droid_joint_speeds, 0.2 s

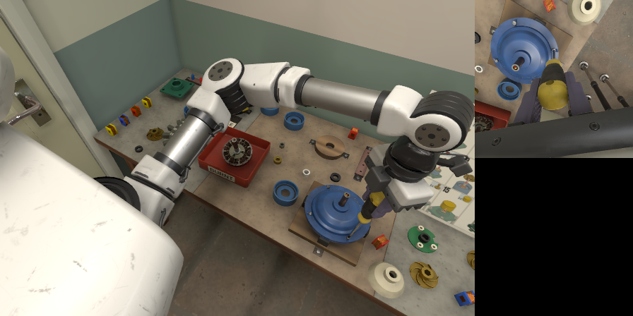R joints -5 106 75 99 71 102 -50, 568 -355 1026, 0 0 -100, -75 -66 0, 30. Torso joints 575. Base. Camera 199 -266 1499, 54 34 -77, 53 -85 -1

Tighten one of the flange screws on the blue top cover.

[-0.01, 0.00, 0.00, -0.02, -0.01, 0.00, 2.17, 0.82, -0.005, 0.000, 0.000, 0.00]
